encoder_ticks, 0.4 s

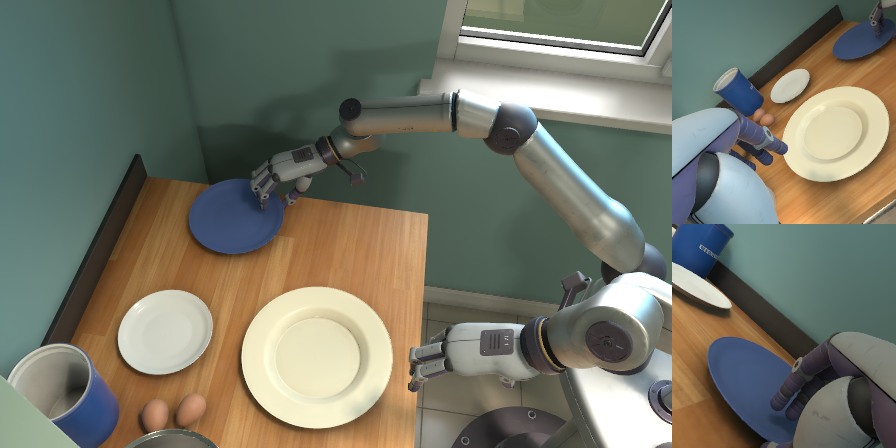R joints 28 39 59 46 30 -76, 675 -521 27, 43 5 -90, 90 9 43, 29, tips 16 28 137, 24 73 138, 6 74 137, -14 75 134. L joints -47 19 95 -36 50 38, 464 -15 227, 0 0 -100, -93 38 0, 106, tips 17 12 136, 28 -115 137, 5 -116 138, -18 -116 134. Camera 722 258 982, -14 -59 -80, -98 19 3
2367,2495,2721,2573,2385,1184,29,16,28,137,24,73,138,6,74,137,-14,75,134,1518,2263,3125,1643,2618,2476,106,17,12,136,28,-115,137,5,-116,138,-18,-116,134

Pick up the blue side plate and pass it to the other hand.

2363,2502,2708,2565,2385,1194,28,16,30,136,24,74,138,5,74,138,-13,75,134,1518,2263,3124,1643,2618,2475,106,17,12,136,28,-115,137,6,-116,138,-18,-116,134
